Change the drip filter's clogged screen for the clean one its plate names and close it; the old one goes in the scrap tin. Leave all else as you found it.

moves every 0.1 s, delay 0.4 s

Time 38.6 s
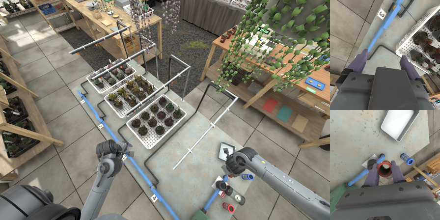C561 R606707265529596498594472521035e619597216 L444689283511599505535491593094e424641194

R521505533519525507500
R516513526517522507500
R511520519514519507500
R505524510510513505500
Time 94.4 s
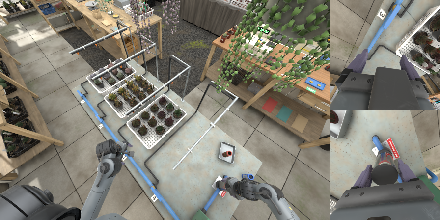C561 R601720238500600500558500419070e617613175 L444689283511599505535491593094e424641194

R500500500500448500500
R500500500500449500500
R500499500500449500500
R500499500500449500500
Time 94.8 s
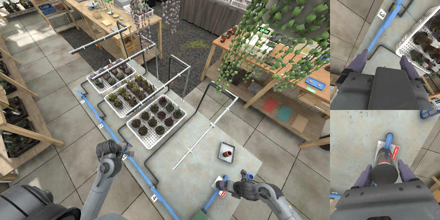C561 R601720238500600500599500485070e619610177 L444689283511599505535491593094e424641194

R500500500500448500500
R500500500500452500500
R500500500500471500500
R500500500500490500500
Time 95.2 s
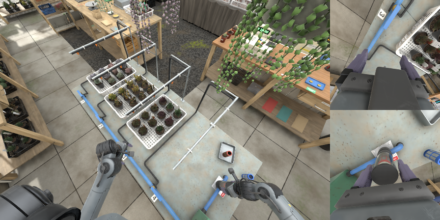C561 R600719238500600500580500560070e621608179 L444689283511599505535491593094e424641194

hold
hold
R500500500500500500460
R500500500500500500460
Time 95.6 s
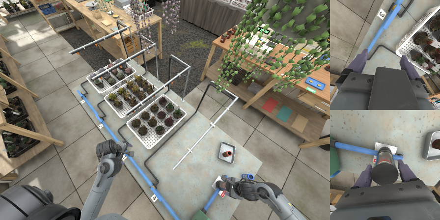C561 R601719238500600500536499593070e621606180 L444689283511599505535491593094e424641194

R500500500500500500460
hold
R500500500500500500460
R500500500500501500490
R500500500500504500490
R500500500500522500490
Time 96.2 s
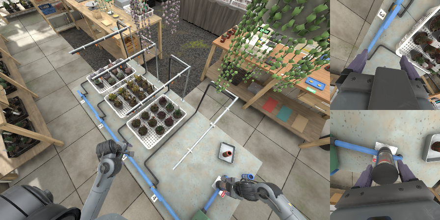C561 R601719238500600500535500594059e621606180 L444689283511599505535491593094e424641194

R500500500500542500500
R500501500500551501500
R500501500500552501500
R500501500500552501500
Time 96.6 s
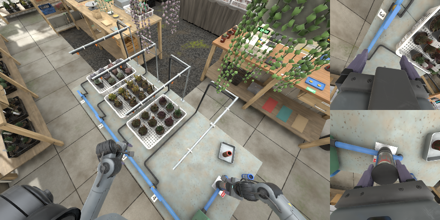C561 R601719238500600500549500587059e621607180 L444689283511599505535491593094e424641194

R501501501500552501500
R501501501500553500500
R501501501500553500500
R501501501500552500500
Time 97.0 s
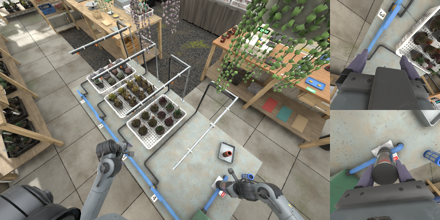C561 R600720238500600500597500526059e620609178 L444689283511599505535491593094e424641194

R501501500501552500500
R502501500501553500500
R502501500501552500500
R502501500501552500500
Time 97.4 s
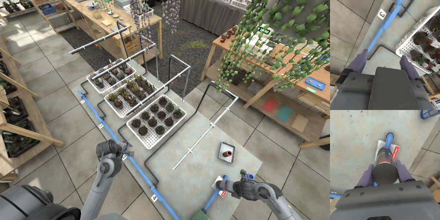C561 R600720238500600500586500448059e618612176 L444689283511599505535491593094e424641194

R502501500501553500500
R502501500501552500500
R502501500501552500500
R502501500500553500500
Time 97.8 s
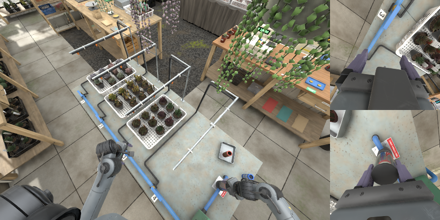C561 R600720238500600500522500402059e615616173 L444689283511599505535491593094e424641194

R502501499500553500500
R502501499500552499500
R502501499500552499500
R501501499500552499500
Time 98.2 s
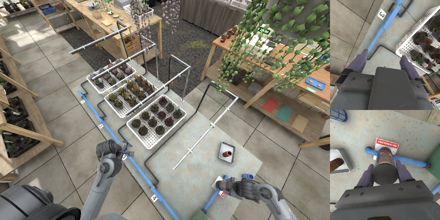C561 R600720238500600500445500417059e612619171 L444689283511599505535491593094e424641194

R501501499500552499500e485513492
R501501499500553500500
R501501499500552500500
R501501499500552499500
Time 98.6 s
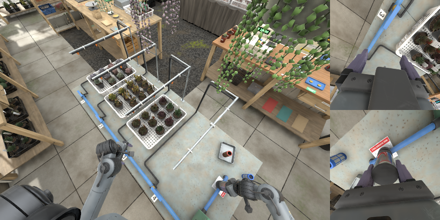C561 R600720238500600500402500482059e607624169 L444689283511599505535491593094e424641194

R500501499500552500500
R500501499500552500500
R500501499500553500500
R500501499500552500500
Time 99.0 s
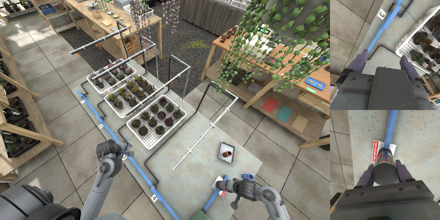C561 R600720238500600500419500559059e600630166 L444689283511599505535491593094e424641194

R500501500500551500500
R500501500500545500500
R500501500500538500500
R500501500500532500500e475515505
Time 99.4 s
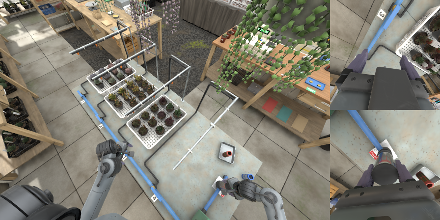C561 R601720238500600500487500599059e592636165 L444689283511599505535491593094e424641194

R500501500500520500500
hold
Re496501502
hold
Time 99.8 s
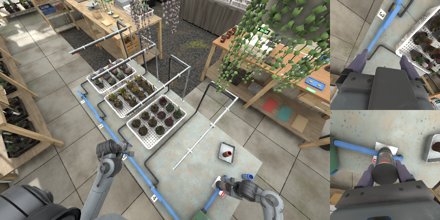C561 R601721238500600500546500589059e582642166 L444689283511599505535491593094e424641194

hold
R500501500500500500511
hold
hold
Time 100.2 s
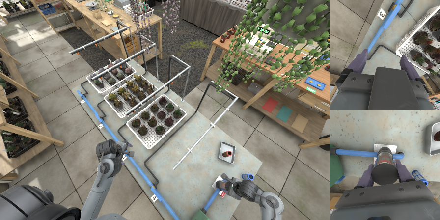C561 R600720238500600500552500586059e579643166 L444689283511599505535491593094e424641194

hold
R500500501500495500500
R500499501500476500500
R501499501500456500500
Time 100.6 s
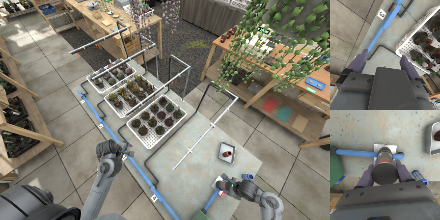C561 R601721238500600500552500585070e579643166 L444689283511599505535491593094e424641194

R501500500500447500500
R500500500500446500500
R499500500500446500500
R500500501500446500500
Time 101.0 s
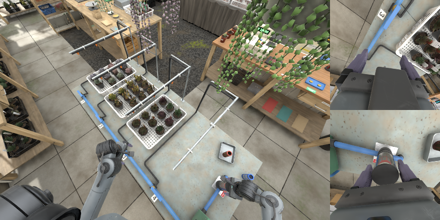C561 R601721238500600500518500598070e584640165 L444689283511599505535491593094e424641194

R500499501500446501500
R500499500500446501500
R500500500500446500500
R500500500500446500500
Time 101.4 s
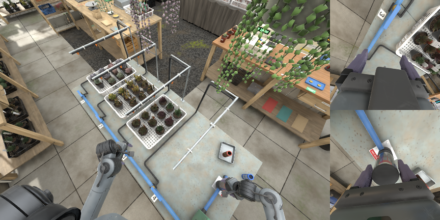C561 R601721238501600500439500580070e595634165 L444689283511599505535491593094e424641194

R500500500500446500500
R501500500500446500500
R500500499500446500500
R500500500500446500500
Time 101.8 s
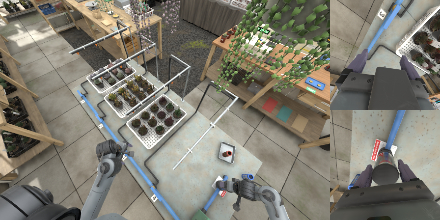C561 R600721238500600500400500508070e603627167 L444689283511599505535491593094e424641194

R500500500500446500500
R500500501500446500500
R500500500500446500500
R500500500500446500500
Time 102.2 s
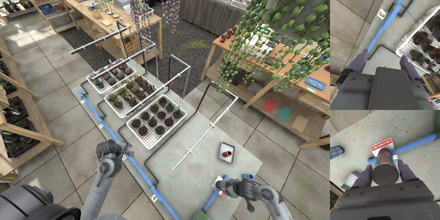C561 R601721238500600500427500432070e609622170 L444689283511599505535491593094e424641194

R500500500500446500500
R500499500500446500500
R500499500500446500500
R500500500500446500500
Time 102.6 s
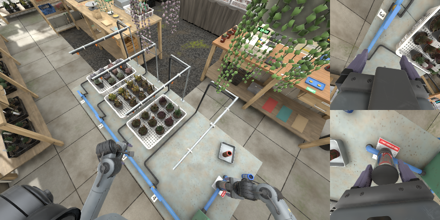C561 R601721238500600500502500400070e613618172 L444689283511599505535491593094e424641194

R500500500500446501500
R500500500500446501500
R500500500500446500500
R500500500500446500500
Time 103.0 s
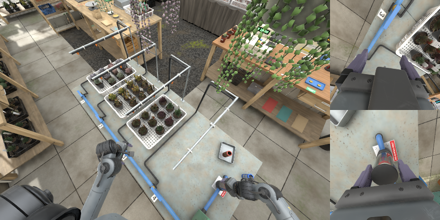C561 R601721238500600500576500435070e616614175 L444689283511599505535491593094e424641194

R500500500500446500500
R500500500500446500500
R500500500500446500500
R500500500500450500500
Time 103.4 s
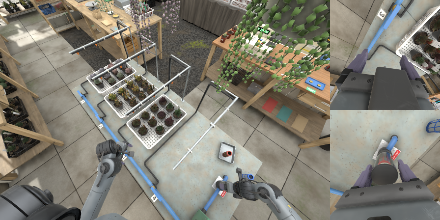C561 R600721238500600500599500512070e619611178 L444689283511599505535491593094e424641194

R500500500500469500500
hold
hold
hold
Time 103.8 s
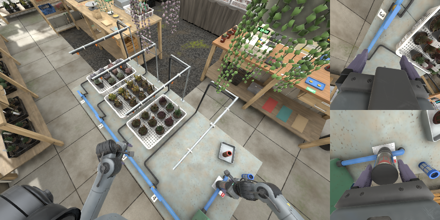C561 R601721238500600500559500580070e620608180 L444689283511599505535491593094e424641194

R500500500500500500460
R500500500500500500460
R500500500500500500460
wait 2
R500500500500500500460
R500500500500500500490
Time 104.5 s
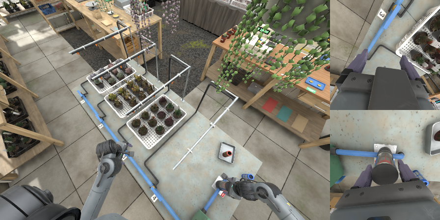C561 R601721238500600500552500585070e621608180 L444689283511599505535491593094e424641194

R500500500500500500490
R500500500500512500490
R500500500500534500500
R500500500500548500500
R500500501500552500500
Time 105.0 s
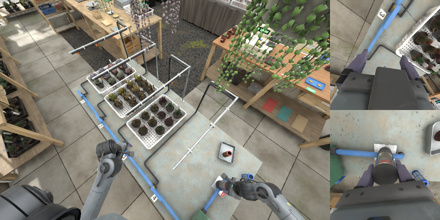C561 R601721238500600500552500586059e621608180 L444689283511599505535491593094e424641194

R500500501500552500500
R501500501501552500500
R501500501501552500500
R501500501500552500500
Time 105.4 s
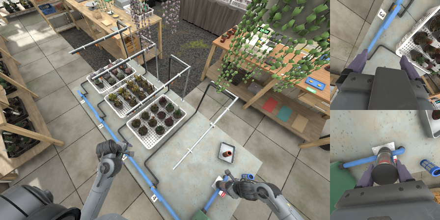C561 R600721238500600500588500547059e619610178 L444689283511599505535491593094e424641194

R501500501500552500500
R501500501500553500500
R502500500500553500500
R502500500500552500500
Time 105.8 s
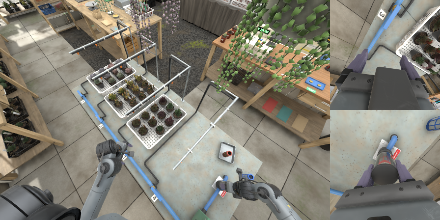C561 R600721238500600500595500469059e617613176 L444689283511599505535491593094e424641194

R502500500500552500500
R502500500500552500500
R502500500500552500500e490511492
R502501500500553500500
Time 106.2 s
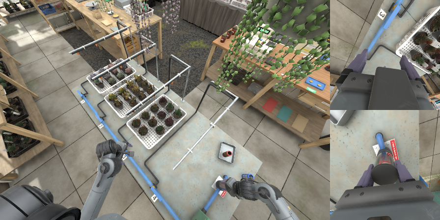C561 R600721238500600500543500410059e615616174 L444689283511599505535491593094e424641194

R502501499500553500500
R502501499500552500500
R502501499500552500500
R502501499500552500500
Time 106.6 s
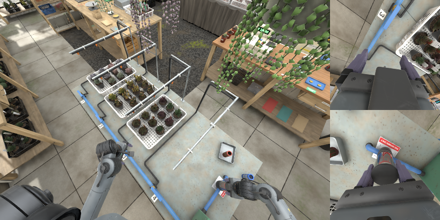C561 R600721238500600500465500406059e611621171 L444689283511599505535491593094e424641194

R501501499500552500500
R501501499500552500500
R501501499500552500500
R501501499500553500500
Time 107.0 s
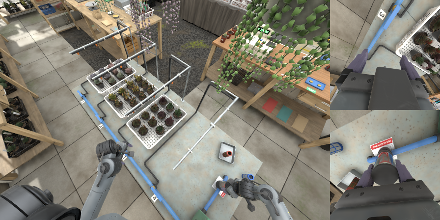C561 R600721238500600500408500461059e606625168 L444689283511599505535491593094e424641194

R501501499500552500500
R500501499500552500500
R500501499500552500500
R500501499500552500500
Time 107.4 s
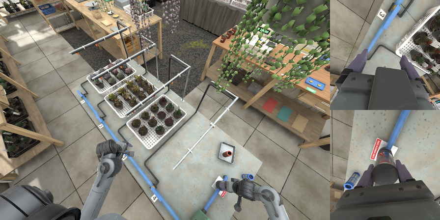C561 R600721238500600500408500540059e599631166 L444689283511599505535491593094e424641194

R500501499500545500500
R500501499500531500500
R500501500500521500500
R500500500500518500500
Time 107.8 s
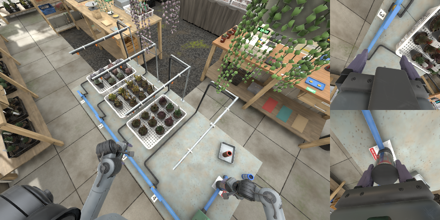C561 R601722238500600500465500594059e590637165 L444689283511599505535491593094e424641194

R500500500500516500500
R500500500500511500500
R500500500500508500500
R500500500500507500500
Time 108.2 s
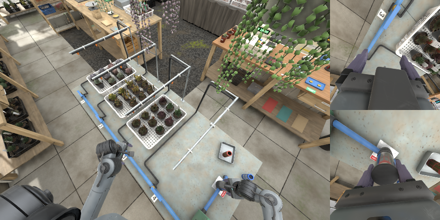C561 R601722238500600500509500600059e585640165 L444689283511599505535491593094e424641194

R500500500500500500500
hold
hold
hold
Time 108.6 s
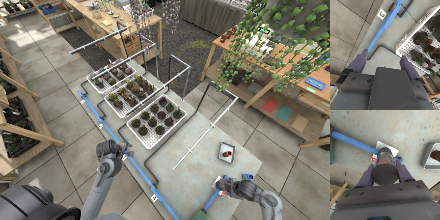C561 R600722238500600500522500598059e583641165 L444689283511599505535491593094e424641194

hold
R501500499500499500535
hold
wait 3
R499500501500499500500
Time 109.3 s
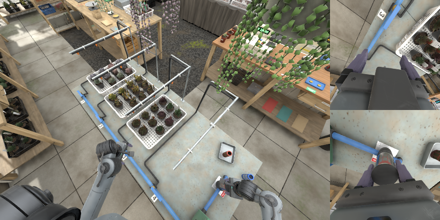C561 R600722238500600500522500598059e583641165 L444689283511599505535491593094e424641194

R499500501
hold
Re497502501
Re483509503
